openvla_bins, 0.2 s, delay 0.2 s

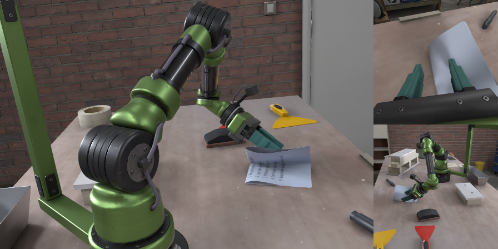R 222 60 913, 75 60 -27, -40 8 -92, 50. Camera 424, -10 -94 -33

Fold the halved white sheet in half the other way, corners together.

140 135 131 148 129 120 136
